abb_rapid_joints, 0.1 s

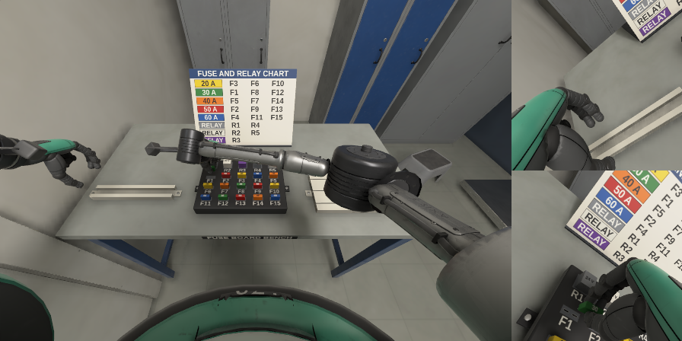R joints 67 -3 -86 76 27 -83 82, 484 152 96, 2 -1 -100, 100 -2 2, 4, tips 15 36 124, 24 55 126, 6 56 125, -10 43 56, -22 42 51. L joints -29 57 40 121 63 -71 7, 385 448 183, 0 0 -100, -100 1 0, 47, tips 15 -15 124, 24 -78 126, 7 -78 125, -10 -40 66, -22 -39 60. Torso joints 361. Base. Head 0 49. Camera 90 1 554, 64 0 -77, 0 -100 0
T_ROB_R: MoveAbsJ [66.8,-3.0,-85.6,76.2,26.7,-83.3,81.7], vmax, fine, tool0;
T_ROB_R: g_MoveTo 4.4;
T_ROB_R: Set_thumb [15.0,35.9,124.2];
T_ROB_R: Set_index [24.0,54.7,125.6];
T_ROB_R: Set_middle [6.0,55.9,124.8];
T_ROB_R: Set_ring [-9.9,42.7,55.9];
T_ROB_R: Set_little [-21.9,41.5,50.7];
T_ROB_L: MoveAbsJ [-28.9,56.6,40.2,120.8,62.6,-71.3,6.9], vmax, fine, tool0;
T_ROB_L: g_MoveTo 47.4;
T_ROB_L: Set_thumb [14.6,-15.5,124.2];
T_ROB_L: Set_index [24.0,-77.8,125.7];
T_ROB_L: Set_middle [6.6,-77.9,125.3];
T_ROB_L: Set_ring [-10.1,-40.2,65.9];
T_ROB_L: Set_little [-21.5,-39.1,59.7];
Set_torso [360.9];
Set_base [0.0,0.0,0.0];
Set_head [0.0,48.8];

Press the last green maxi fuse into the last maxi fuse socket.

T_ROB_R: MoveAbsJ [65.6,-4.8,-86.4,73.2,25.3,-81.3,82.4], vmax, fine, tool0;
T_ROB_R: g_MoveTo 0.0;
T_ROB_R: Set_thumb [16.7,48.0,120.2];
T_ROB_R: Set_index [21.9,48.0,123.2];
T_ROB_R: Set_middle [5.6,50.3,122.1];
T_ROB_R: Set_ring [-10.1,42.2,56.5];
T_ROB_R: Set_little [-21.5,41.5,50.7];
T_ROB_L: MoveAbsJ [-28.8,56.6,40.2,120.9,62.5,-71.3,7.0], vmax, fine, tool0;
T_ROB_L: g_MoveTo 47.5;
T_ROB_L: Set_thumb [14.7,-15.4,124.1];
T_ROB_L: Set_index [23.9,-77.5,125.7];
T_ROB_L: Set_middle [6.6,-78.4,125.2];
T_ROB_L: Set_ring [-10.1,-40.1,65.2];
T_ROB_L: Set_little [-21.1,-39.3,59.3];
Set_base [0.1,-0.1,0.0];
